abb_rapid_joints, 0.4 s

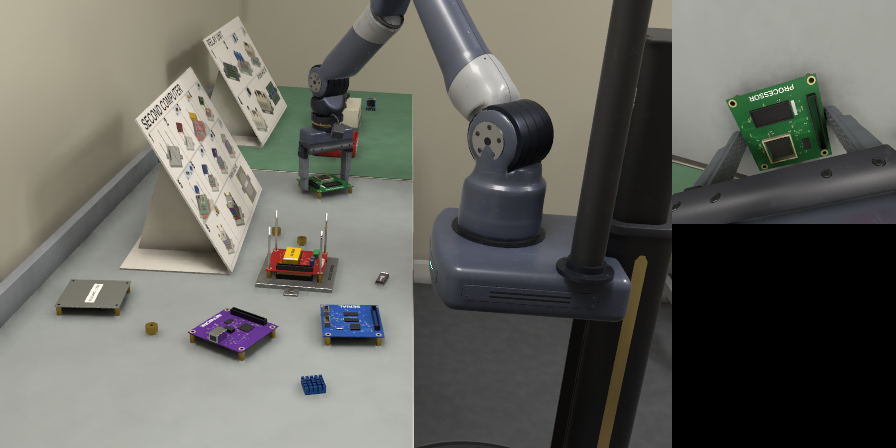R joints 45 49 85 0 45 7, 399 -335 21, 0 0 -100, 79 61 0, 94. Torso joints 537. Base. Camera 263 1322 605, 6 -92 -38, -100 -8 4
MoveAbsJ [44.7,49.4,85.0,0.0,45.4,7.5], vmax, fine, tool0;
g_MoveTo 94.3;
Set_torso [536.6];
Set_base [0.0,0.0,0.0];

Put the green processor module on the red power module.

MoveAbsJ [44.6,48.8,85.2,0.0,45.8,7.5], vmax, fine, tool0;
g_MoveTo 78.5;
Set_base [0.0,0.1,0.0];
